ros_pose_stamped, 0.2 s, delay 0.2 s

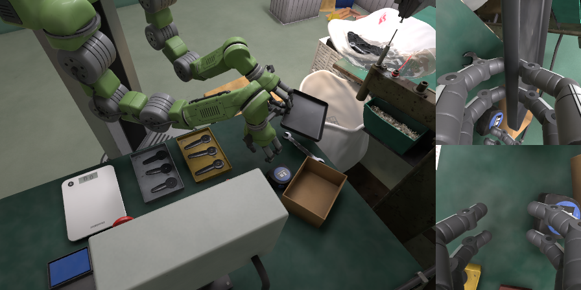R 590 -135 70, 20 16 -97, 88 -45 11, 43, tips 18 -30 147, 18 29 147, -18 29 147, -18 -29 147. L 621 22 123, 76 -7 -64, 64 -6 77, 1, tips 18 8 145, 18 -9 145, -18 -8 145, -18 9 145. Camera 647 -674 795, -23 56 -80, 94 35 -2
right_pose: {position: {x: 0.5899, y: -0.1352, z: 0.0699}, orientation: {x: -0.843, y: -0.522, z: -0.126, w: 0.014}}
right_gripper: {position: 0.0433}
right_thumb: {thumb_x: 0.0184, thumb_y: -0.0303, thumb_z: 0.1468}
right_index: {index_x: 0.0184, index_y: 0.0290, index_z: 0.1470}
right_middle: {middle_x: -0.0184, middle_y: 0.0290, middle_z: 0.1469}
right_ring: {ring_x: -0.0184, ring_y: -0.0288, ring_z: 0.1472}
left_pose: {position: {x: 0.6214, y: 0.0222, z: 0.1225}, orientation: {x: 0.670, y: 0.609, z: 0.285, w: 0.314}}
left_gripper: {position: 0.0013}
left_thumb: {thumb_x: 0.0184, thumb_y: 0.0083, thumb_z: 0.1450}
left_index: {index_x: 0.0184, index_y: -0.0090, index_z: 0.1451}
left_middle: {middle_x: -0.0184, middle_y: -0.0083, middle_z: 0.1450}
left_ring: {ring_x: -0.0184, ring_y: 0.0088, ring_z: 0.1450}

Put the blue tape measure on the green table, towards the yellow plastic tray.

right_pose: {position: {x: 0.6005, y: -0.1422, z: 0.0718}, orientation: {x: -0.771, y: -0.625, z: -0.115, w: -0.035}}
right_gripper: {position: 0.0872}
right_thumb: {thumb_x: 0.0184, thumb_y: -0.0518, thumb_z: 0.1468}
right_index: {index_x: 0.0184, index_y: 0.0516, index_z: 0.1470}
right_middle: {middle_x: -0.0184, middle_y: 0.0517, middle_z: 0.1469}
right_ring: {ring_x: -0.0184, ring_y: -0.0516, ring_z: 0.1472}
left_pose: {position: {x: 0.6212, y: 0.0222, z: 0.1230}, orientation: {x: 0.670, y: 0.608, z: 0.285, w: 0.315}}
left_gripper: {position: 0.0000}
left_thumb: {thumb_x: 0.0184, thumb_y: -0.0016, thumb_z: 0.1402}
left_index: {index_x: 0.0184, index_y: 0.0080, index_z: 0.1371}
left_middle: {middle_x: -0.0184, middle_y: 0.0086, middle_z: 0.1361}
left_ring: {ring_x: -0.0184, ring_y: -0.0033, ring_z: 0.1399}
